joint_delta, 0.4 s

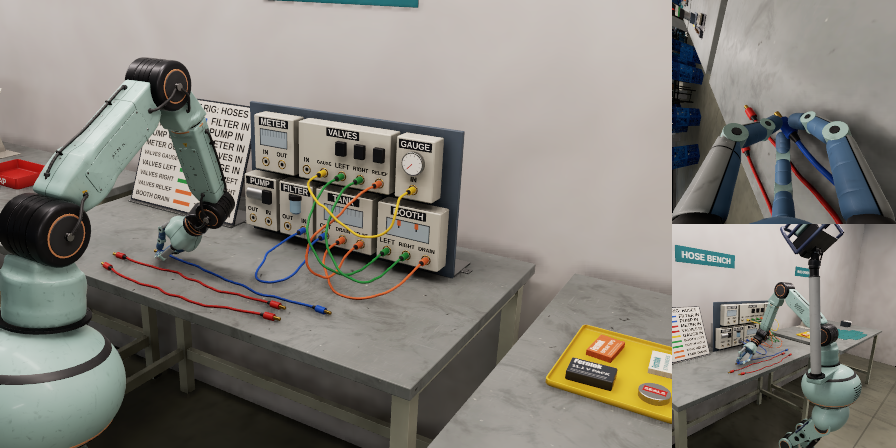R joints -1 40 111 79 53 26, 444 205 32, 5 79 -62, -5 -61 -79, 11, tips 0 -11 147, 14 6 147, -14 6 146. Torso joints 256. Base. Camera -787 -1092 748, 79 50 -35, 53 -85 1

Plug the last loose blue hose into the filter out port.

R509472489464513547489t500501499i491499496m510498496 B500500500
